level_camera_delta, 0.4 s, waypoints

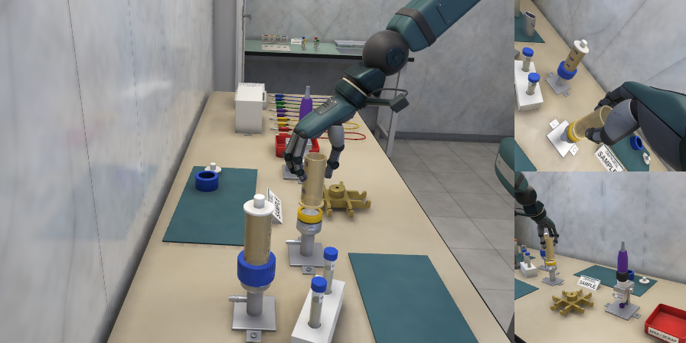R 115 330 735, 0 100 0, -98 0 -22, 33, tips 15 21 124, 21 69 125, 4 70 125. Base. Camera 514, 2 41 91, 100 -4 0

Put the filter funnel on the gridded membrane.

R501509500500500500485t501512497i500492498m500495498 B500500500
